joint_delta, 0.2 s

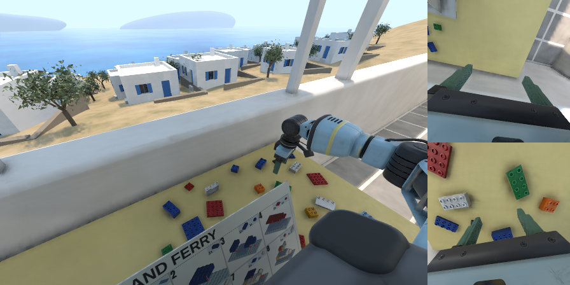R joints 79 72 -58 80 80 -82 -11, 483 -561 64, 1 1 -100, -27 96 1, 77. L joints 144 61 -84 99 107 -115 42, 463 368 399, 1 0 -100, 0 100 0, 110. Torso joints 378. Base. Head -31 37. Camera 199 -45 575, 69 -41 -60, -51 -86 0

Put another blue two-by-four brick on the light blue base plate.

R555400503382450465445500 B500500500 E500500
